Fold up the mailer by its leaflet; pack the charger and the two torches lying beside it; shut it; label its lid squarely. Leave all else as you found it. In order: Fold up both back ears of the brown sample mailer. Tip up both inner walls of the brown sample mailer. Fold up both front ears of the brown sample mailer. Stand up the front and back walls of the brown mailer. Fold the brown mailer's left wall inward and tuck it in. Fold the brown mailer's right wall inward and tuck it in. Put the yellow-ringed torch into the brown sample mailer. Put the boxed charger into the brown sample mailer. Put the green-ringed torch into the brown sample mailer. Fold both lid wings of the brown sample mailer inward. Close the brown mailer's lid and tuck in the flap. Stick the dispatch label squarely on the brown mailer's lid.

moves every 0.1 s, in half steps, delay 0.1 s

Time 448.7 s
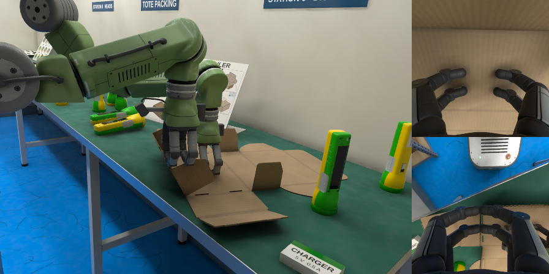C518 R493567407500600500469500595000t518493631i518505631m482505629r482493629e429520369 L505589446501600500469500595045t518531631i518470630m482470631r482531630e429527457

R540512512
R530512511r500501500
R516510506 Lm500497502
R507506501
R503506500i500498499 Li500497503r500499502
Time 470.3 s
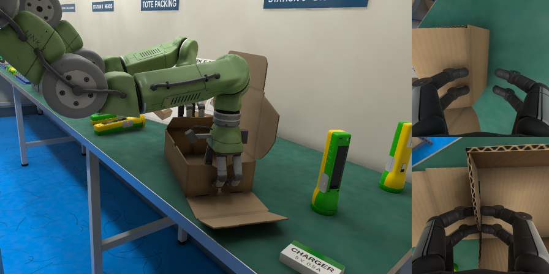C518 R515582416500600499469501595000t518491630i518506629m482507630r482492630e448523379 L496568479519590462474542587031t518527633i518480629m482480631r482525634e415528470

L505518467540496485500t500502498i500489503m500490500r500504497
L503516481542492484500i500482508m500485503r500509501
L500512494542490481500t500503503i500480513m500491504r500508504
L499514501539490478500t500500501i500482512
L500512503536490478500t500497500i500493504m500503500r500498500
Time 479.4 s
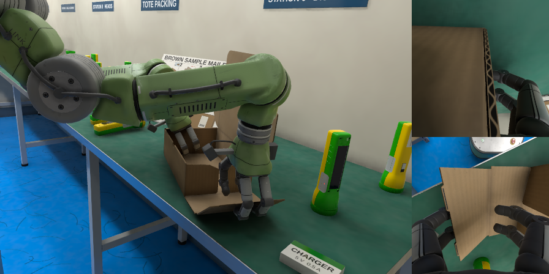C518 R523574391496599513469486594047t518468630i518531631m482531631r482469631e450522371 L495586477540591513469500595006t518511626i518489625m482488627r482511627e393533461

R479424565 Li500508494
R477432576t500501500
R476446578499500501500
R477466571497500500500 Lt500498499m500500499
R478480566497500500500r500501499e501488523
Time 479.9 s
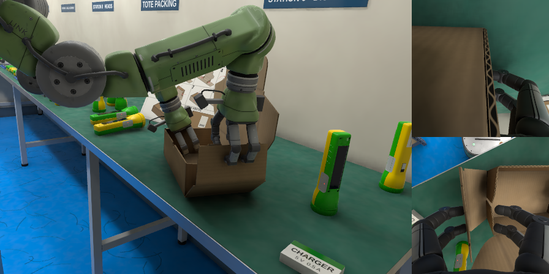C518 R517559410496599512469488594047t518469631i518531631m482531631r482468631e450517376 L495586477540591512469501595006t518511626i518489625m482488626r482511627e393533461

R479484565497500500500e500488521
R479490565496500499500 Li500509494m500500501
R480502560496500499500
R482510556496500499500
R482512556
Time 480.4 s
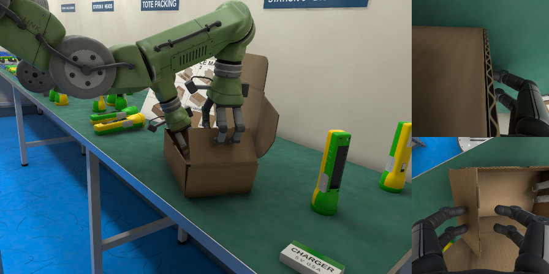C518 R512557426497600507469492595046t518469630i518531631m482531631r482469630e451516383 L495586477540591513469500595006t518511626i518489625m482487627r482511627e393532461

R481522553497500497500r500500501 Lt500497499i500509493
R483540549494500497500
R493524520494500497500
R507478474494500497500
R520446440496500499500 Li500510493
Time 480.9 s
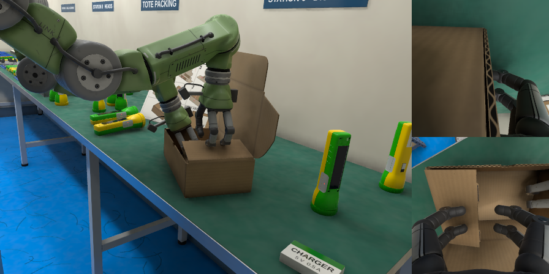C518 R510560432500600502469498595046t518469630i518531631m482531631r482469631e451517386 L495586477540591513469501595006t518510627i518489625m482487627r482511627e393532461

R525442425496500499500
R526450418 Lt500498499
R527460414
R529474408
R531486406
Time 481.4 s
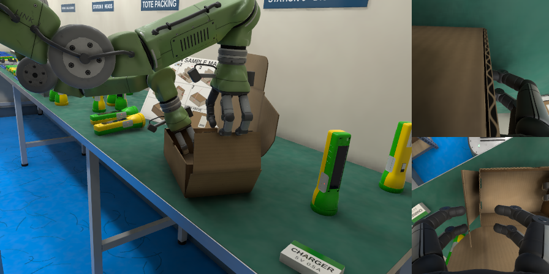C518 R517549410500600501469499595046t518469630i518531631m482531631r482469631e451511379 L495586477540591513469501595006t518510627i518489625m482487627r482511627e393532461

R529494405 Li500511492
R529496405
R529500408
R528506409
R525522415 Lt501499499
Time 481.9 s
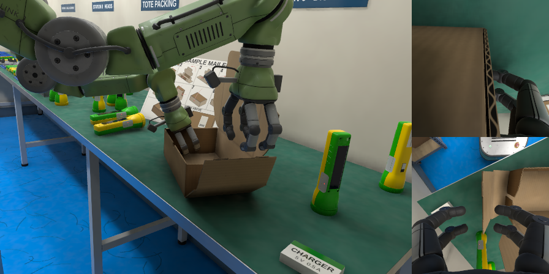C518 R525548385500600501469499595046t518469630i518531631m482531631r482469631e453509372 L495586477540591513469501595006t518510627i518489625m482487627r482511627e393532461

R525542425
R517564445e501512484 Le490502499
R508582470 Lt500498499
R502572491
R499534501 Lt499498499i500511492m500501500
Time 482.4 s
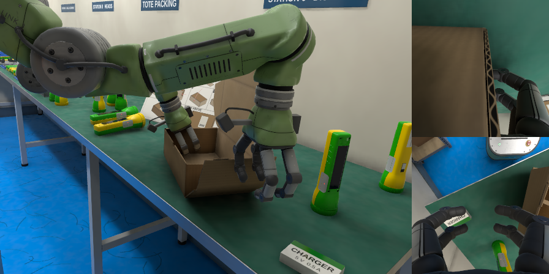C518 R529565372499600500469499595046t518469630i518531631m482531631r482469631e454514369 L495586477540591513469501595006t519511627i518489625m482487627r482511627e393532461

L497512503i500511491
R497500503
hold
R494506519506500503500t500498501i500502501m500502501r500498501 Lt500498498m500501499
R484518545516500506500
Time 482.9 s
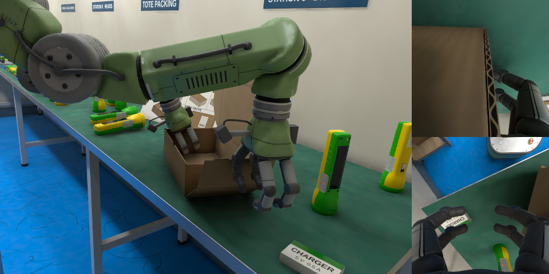C518 R529567373499600502469498595047t518469631i518531631m482531631r482469631e453515369 L495586477540591513469501595006t518511627i518489625m482488627r482511627e393532461

R478514563522500506500t500497504i500504504m500504504r500496504
R476492568522500506500t500498503m500503504r500497503 Lt500497499
R478476563522500506500t500497504i500503504m500503504r500497504
R480474560523500507500 Li500512491
R479488562529500510500t500498502i500501502m500502502r500498502 Lm500501500
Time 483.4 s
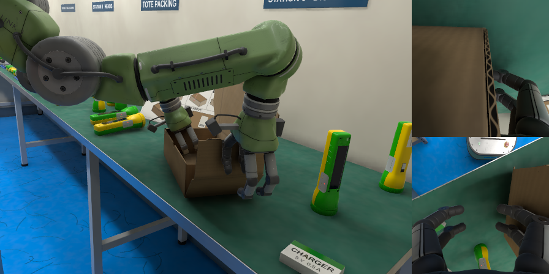C518 R523565391493597521470477593056t518465636i518536636m482536636r482464636e452516370 L495586477540591513469501595006t519511627i518489625m482488627r482511627e393532461

R479504565533500511500t500499501
R480516560532500510500t500499501i500501501 Lm500502499r500497498
R482522556527500509500m500500501
R481522553519500503500t500502499i500498500m500498500r500502500 Li500512490
R481516553t500505498i500494499m500493499r500507499
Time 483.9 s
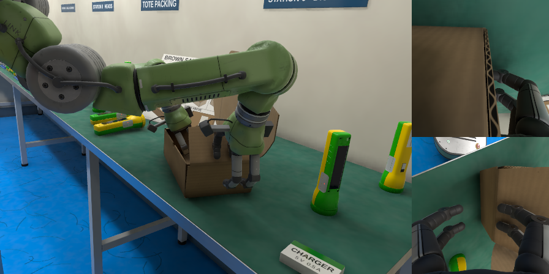C518 R518568407486588545473453584057t518464637i518537637m482537637r482463637e451519370 L495586477540591513469501595006t519511627i518489625m482488627r482511626e393532461

R483512552495500490500t500509496i500487497m500487497r500513497
R481514553486500479500t500513494i500484496m500484495r500521493 Lt499497499
R483518549479502470500t500510493i500492494m500493493r500515489
R486518539476506467500t500506494i500499498m500499496
R491516525477506463500t500495501i500518508m500515503r500491500
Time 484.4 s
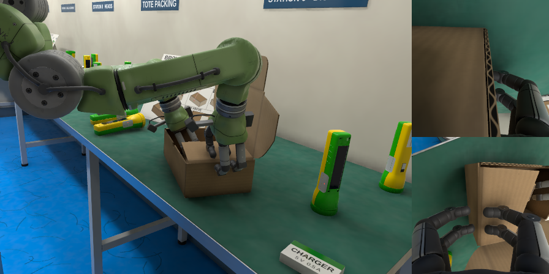C518 R515569418504594534466469589016t518478628i518510619m482515626r482483627e440523372 L495586477541591512469501595006t518511627i518489625m482489627r482511626e394532461

R496512513478508459500t500494502i500524513m500515505r500489504
R500512506480510460500t500498503i500522514m500507504r500494505
R504510501481510461500t500501500i500514507m500500501r500499501 Lt501496498
R501516499486508468500t500494503i500501501m500499500
R493530496489506479500t500494502i500491497m500497499r500504498
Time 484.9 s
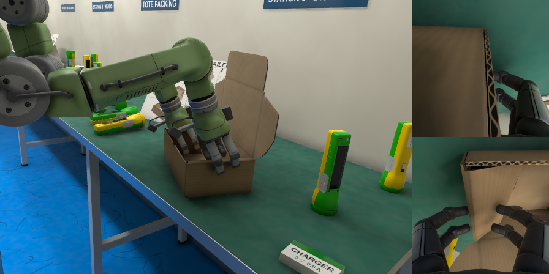C518 R515572419537591517467495594045t518473631i518534633m482526631r482474631e428526368 L495586477541591512469501595006t518511627i518489625m482489627r482511626e393532461

R490540496492504490500t500497501i500488496m500496498r500505498
R490546496496502496500m500496498r500505498
R493540499t500503498i500493498m500496499r500506499 Lr500496498
R496532502t500503497i500494499m500496499r500506499
R499522501t500506497i500492498m500493499r500509498
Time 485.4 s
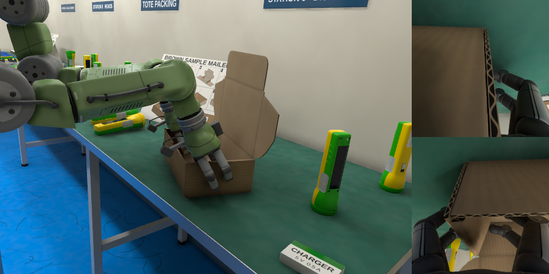C518 R513582418542590514469500595035t518472631i518522629m482521629r482477629e424527366 L495586477541591513469501595006t518511627i518489625m482489627r482511626e393532461

Ri500492498m500494499r500510498
R499504499t500504499m500494499r500510498
R500504497t500502499i500493498m500496499r500510498
R501504496t500502499i500492497m500497499r500510497 Li500512490m500501499
R502504491i500491496m500496498r500511496
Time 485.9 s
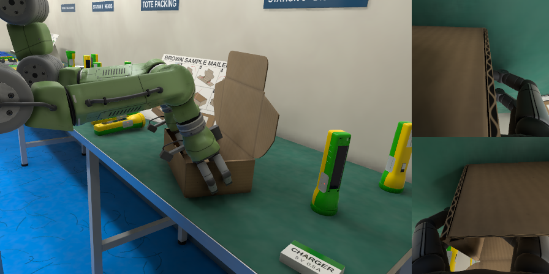C518 R514582418542590514470500595027t518477628i518520629m482515628r482480629e424527366 L495586477541591512469501595006t519511627i518489625m482489627r482511626e393532461

R502504491t500502500i500490496m500495498r500511496
R504504490t500502499m500494497r500511495
R504504487t500502499i500488495m500493497r500511495
Rt500502499i500487494m500492496r500512495
Rm500491496
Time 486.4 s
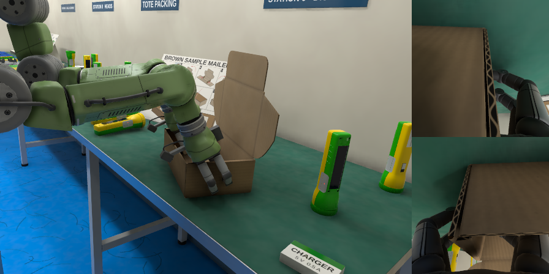C518 R514582417541590514469499595025t518480627i518521630m482517628r482483629e424527366 L495586477541591512469501595006t519510627i518489625m482488627r482511626e393532461

Rt500502499i500486493m500490495r500512494
R500500500500500500500i500486493m500489495r500512494 L501500499500500500500
Ri500486493m500489495r500512494 Li500513489
Rt500502500i500487493m500490495r500513493
Rt500502499i500490494r500514492
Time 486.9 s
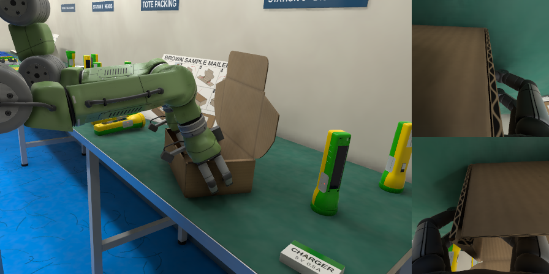C518 R514583416541590514470499595016t518482626i518514627m482512626r482484628e424527365 L495586477540591512469501595006t519511627i518490625m482488626r482511627e394532461

Rt500502499i500491495r500515492 Li500513490
Rt500502499m500492495r500515492 Lm500502500
R499498499t500502499i500492495r500516491
R500498494499496499500t500502499i500492495m500492495 Lr500496498
R500498494496496499500t500502499i500492495m500491495r500516491
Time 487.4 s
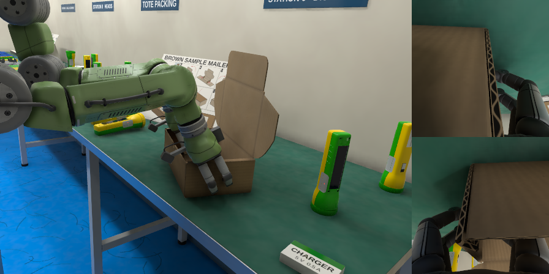C518 R514583416542590514469499595009t518485625i518510626m482510625r482487627e423527365 L495586477540591512469501595006t519511627i518490625m482489627r482511627e394532461

R498498496t500501500i500491494m500491495r500514492 Lt500495497
hold
Lm500501499
hold
Li500512490
R499498499500500500500 L499498499500500500500
hold
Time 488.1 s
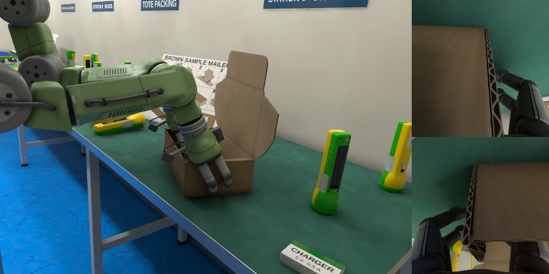C518 R514583415542590513470500595008t518486625i518509625m482509625r482487627e423527365 L495586477540591511469502595006t519511627i518490625m482489627r482511627e394532461

hold
R497500503
R495500506
Lt500494497
Ri500493495 Lr500495498
Lm500501499
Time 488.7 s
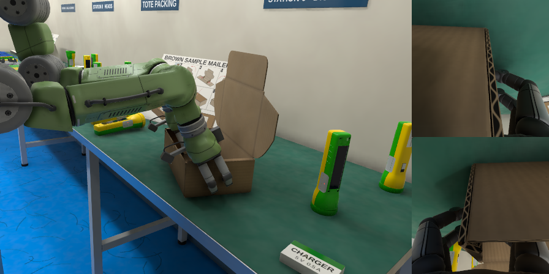C518 R514583416542590513470500595007t518486625i518509625m482509625r482487627e424527365 L495586477540591511469502595006t519511628i518490625m482489627r482511627e394532461

hold
R497498500 Li500512491
hold
R499498499
Lt500494496r500495497
R498498496
hold
Lt500494496
hold
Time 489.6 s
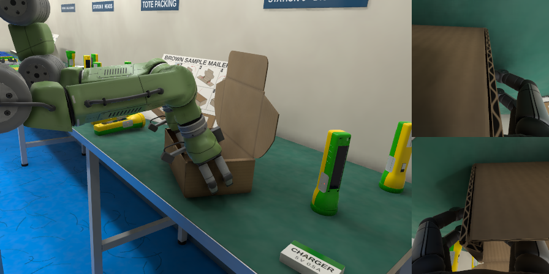C518 R514583415542590513470500595007t518486625i518509625m482509625r482487627e423527365 L495586477540591511469502595006t519511627i518489625m482488627r482511627e394532461

hold
R499510499t500498501i500496497m500495497r500511495e500516500 Le500514500
R499520499t500496501i500498498m500498498r500508496
R497526497500498500500t500496502i500500499m500499500r500507498
R497532497i500500501m500500501r500506499
R499528499t500500502i500501502m500501502r500503500 Lt500493496
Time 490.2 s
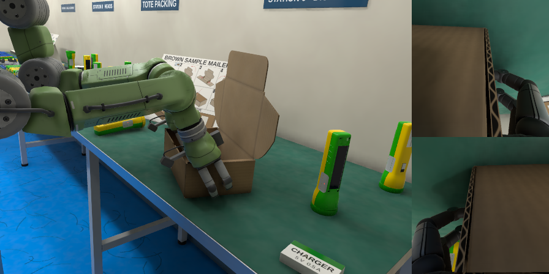C518 R515585415542590514470500595012t518482627i518510625m482510625r482487626e423529365 L495586477540591511469502595006t519511627i518489625m482488627r482511627e394533461

R497528500t500501503i500504505m500504504r500500503
R499530499t500502503i500505505m500506505r500497504
R499532499t500502502i500505504r500497504
R498534496r500497503
R498538496
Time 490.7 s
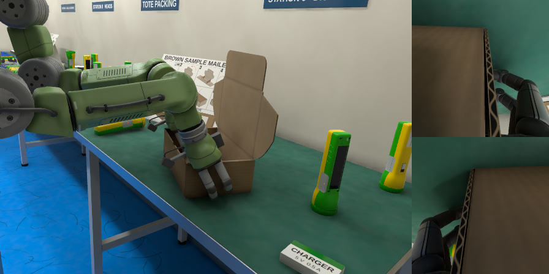C518 R514586416540591513469500595016t518484630i518515630m482515630r482484631e425530366 L495586477540591512469502595006t519511628i518489625m482488627r482511627e394533461

Rr500499500 Lm500502499
Rr500500499
Lr500495496
hold
Lt499494495
Ri500502501
R500532494t500497500i500505501m500503500r500498500 Lt500495496i500511491m500500499r500496497
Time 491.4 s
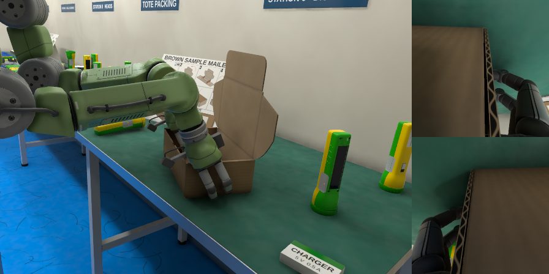C518 R514586416539591513469499595015t518484630i518515630m482516630r482484630e425530367 L495585477540591512469502595006t518511627i518489625m482489626r482511627e394534461

R500516494i500506501m500504500r500497500 L499500501503500497500t500497496i500509491m500498499r500498497
R501492496m500503500 L494494503504500496500t501496496i500510491
R501464499t500496500i500508500m500504500r500496500 L494468503t500504499i500504494m500493501r500504499
R501436499t500498500i500502500m500502500r500498500 L496440502503502497500t500503501i500505496m500496503r500503501
R496424499t500496500i500503500m500505500r500495500 L496426499t500509503i500497500m500492503r500510502
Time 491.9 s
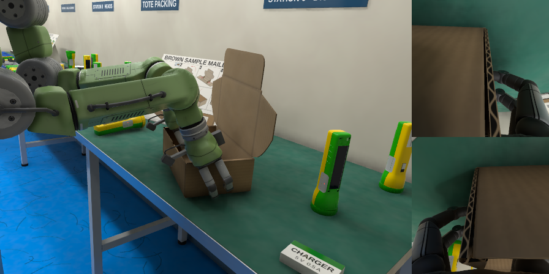C518 R515581415540591513469500595027t518479631i518523631m482520630r482480631e424529366 L494581477541590513469501595007t518514627i518491622m482484626r482513626e392533461

R496422499t500498500i500499500m500502500r500498500 L496422499t500504503i500497504m500497503r500506504
R497426497t500495500i500503500m500505500r500495500 L494426500t501510504i500488506m500493502r500510504
R498430493500500503500t500498500i500501500m500502500r500498500 L493432505500500503500t501503501i500491506m500499501r500502502
R487444475496500510500t500495500i500505500m500505500r500495500 L478444512498500511500t501507502i500487505m500494501r500506501
R477458457494500519500t500499500i500502500m500502500r500498500 L457458521494500519500t500499500i500495504m500499501r500500501
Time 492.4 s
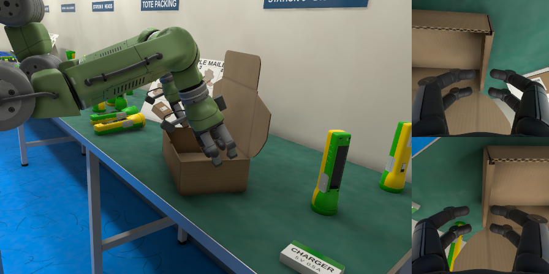C518 R514562414540591513469500595034t518475630i518525631m482525631r482475631e425525367 L493562478541590513470500595026t519523631i518481628m482478630r482522630e396531461

R470466446493500523500t500494501i500506500m500506500r500494500 L443466527493498523500t500505500i500492502m500494501r500506501
R470470446493500523500t500496500 L443472527493498523500t500506500i500492500m500493500r500507500
R480484466494500516500 L463484517495500517500i500493500
R492496488 Lt500503500r500504500
L497502500t500501499
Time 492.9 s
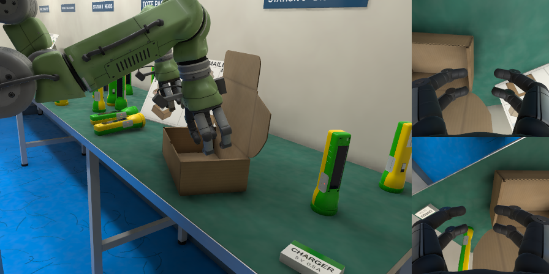C518 R507554403525596509469500595046t518469631i518531631m482531631r482469631e426521367 L481554483525596508469500595045t519531632i518470631m482470631r482530630e398528462

R499500499
hold
Lt500505505i500494505m500495505r500505505
Lt500517514i500481514m500482514r500518514
Lt500532516i500467516m500467516r500533516
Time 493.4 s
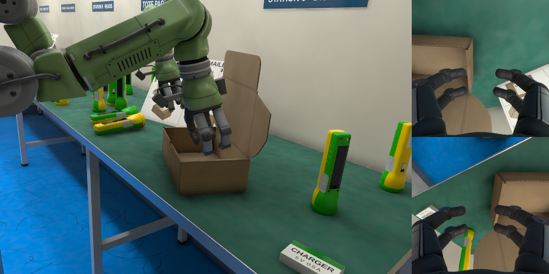C518 R507555402525597508469500595046t518469630i518531631m482531631r482469631e426521367 L481555483525597508469500595053t519534634i518466634m482466634r482534634e398528462

Lt500533510i500465510m500465510r500535510
Lt500522503
Lt500512499i500490499m500489499r500511499
hold
hold
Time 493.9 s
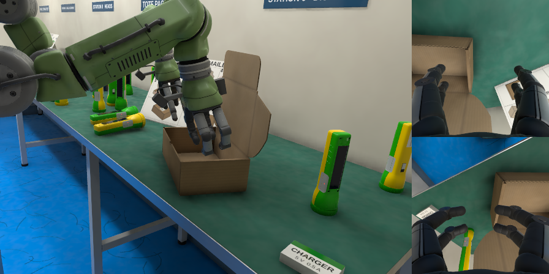C518 R507555402525597508469500595046t518469630i518531631m482531631r482469631e426521367 L481555483525597508469500595126t519571647i518427647m482427647r482573647e398528462

Li500499500
Rt500495505i500505505m500505505r500495505
Rt500484513i500518513m500518513r500482513
Rt500469516i500533516m500533516r500467516
Rt500468511i500535510m500535510r500465510
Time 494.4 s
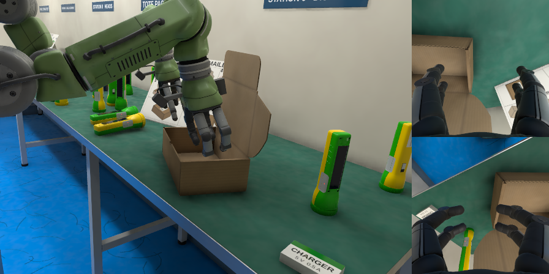C518 R507555402525597508469500595069t518458640i518543641m482543640r482457640e426521367 L481555483525597508469500595126t519574647i518426647m482426646r482574646e398528462

Rt500477503
Rt500487499i500511499m500510499r500489499
hold
Rm500501500r500499500
Rm500501500 L499498499
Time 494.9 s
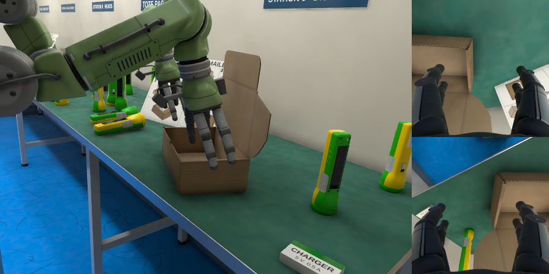C518 R507555402525597508469500595126t518427647i518574647m482573646r482426646e426521367 L481555483525597508469500595126t519574647i518426647m482426646r482574646e398528462

R499490499e500486500 L499488499e500490500
R499472499e500470500 L497472500e500474500
R499458499e500456500 L497458500e500460500
R497450500e501452501 L497450500e500454500
R497446500e501452501 L499446499e501452501
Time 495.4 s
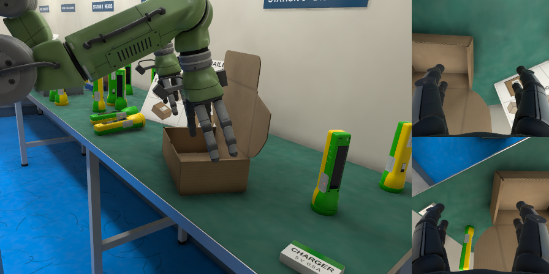C518 R507548402525597508469500595126t518426646i518574647m482574646r482426647e426513367 L481548483525597508469500595126t519574647i518426647m482426646r482574646e399520462

R499450499e501454501 L499452499e500454500
R499462499e500456500 L499462499e497458500
R497478500e499472499 L497478500e496472499
hold
hold
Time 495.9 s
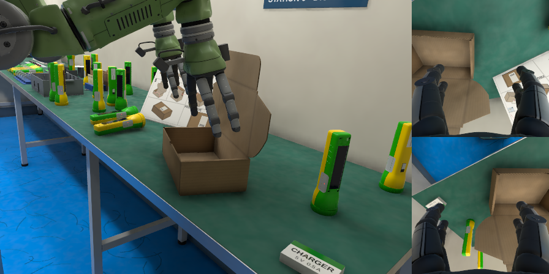C518 R507538402525597508469500595126t518426646i518574647m482574646r482426647e426504367 L481538483525597508469500595126t519574647i518426647m482426646r482574646e398511462

hold
hold
R515508484500512503500t500503500i500497500m500497500r500503500 L486506512499496501500t500497500i500503500m500503500r500497500
R530518467500522506500t500505501i500493502m500493502r500507502 L472514525497494503500t500495502i500507503m500507503r500493503
R535522461502526507500t500502500i500498500m500498500r500501500 L466518531496492504500t500498500i500502500m500502500r500498500
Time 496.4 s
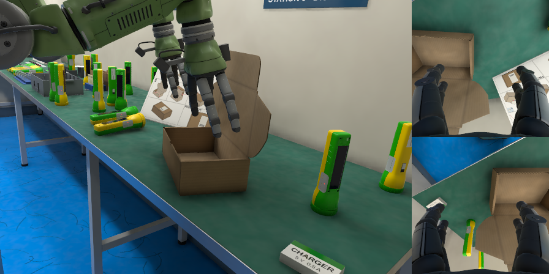C518 R510540400524597507474499597126t518428647i518572647m482572647r482428647e428505368 L479539485524597508468500595126t519572647i518428647m482428647r482572647e397512461

R535522461503526506500t500504500i500496500m500496500r500503500 L469518531497492506500t500496499i500503499m500504499r500496499
R535522461502526504500m500497499r500502499 L468518530497492506500m500502499r500498499
R535520461500526506500t500504499i500497499m500496499r500503499 L468518530499492504500t500497499i500502499m500503499r500497499
R535520461500524506500t500503499i500497499m500496499r500503499 L468516530499494504500t500497500i500504500m500505500r500496500
R534520463500524506500t500503500i500497500m500495500r500504500 L468516530497494506500t500496500i500505500r500495500
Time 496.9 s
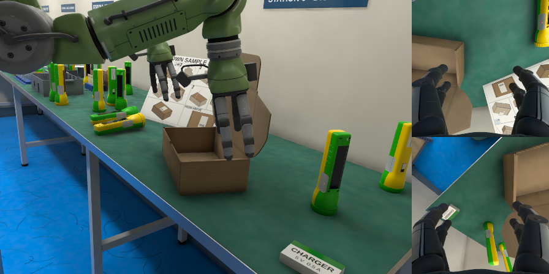C518 R520546390519598503498497600116t518434646i518566647m482566647r482433647e437506370 L471545494519598506461502592118t519567646i518433647m482434647r482566647e393512460

R534522463500526506500t500503500i500495500m500495500r500505500 L468518530497492506500i500505500m500505500r500495500
R536522463500526506500t500503500i500495500m500494500r500505500 L468518530499492504500t500497500i500504500m500505500r500495500
R536520463500526506500t500503500r500505500 L466518531499492504500t500497500i500504500m500505500r500495500
R535520461502526504500t500503500i500496500m500495500r500505500 L466518531497492506500t500495500i500504500m500505500r500495500
R535520461502526504500t500503500i500495500m500496500r500505500 L468518530497492506500t500497500i500504500m500505500r500495500
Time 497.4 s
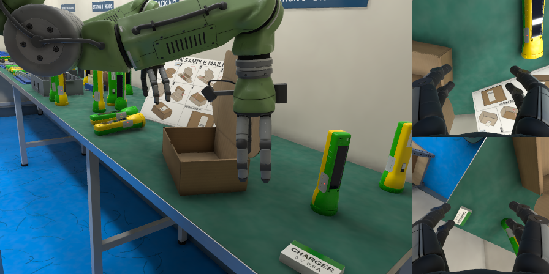C518 R529552380513599501523497597105t518439646i518560647m482558646r482440647e447506370 L462550502514599505455502589105t519561646i518440647m482442647r482559647e392512459

R534520463500524506500t500505500m500495500r500505500 L469516531497492506500t500495500i500504500m500505500r500495500
R535520461500524506500i500495500m500496500r500505500 L468516530497492506500t500497500i500504500m500505500r500495500
R535522461500526506500t500506500i500495500m500494500r500505500 L466518529497492506500t500495500i500505500m500505500r500495500
R535522461500526506500t500503500i500495500r500505500 L465518527499492504500t500495500i500505500m500505500r500495500
R534520463502524504500t500505500i500495500m500494500r500505500 L462518525499492504500t500495500i500505500m500505500r500495500
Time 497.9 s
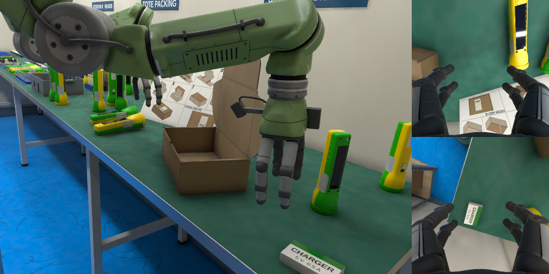C518 R539559369506600499545498589091t518446646i518553647m482551646r482448647e460504368 L453555510509600502448503585092t519554646i518446647m482449647r482551647e393512458

R534520463502524504500t500503500i500495500r500505500 L450522522497488506500t500492500i500505500m500505500r500495500
R535520461500526506500t500505500i500495500m500495500r500505500 L436526523499484507500t500495500i500505500m500505500r500495500
R535520461500526506500i500495500r500505500 L424530518499480507500t500493500i500505500m500505500r500495500
R532518464502524504500t500503500i500496500 L416532513497478506500t500497500i500505500m500505500r500495500
R519510479501514501500t500503500 L414532511497478506500t500494500i500505500m500505500r500495500
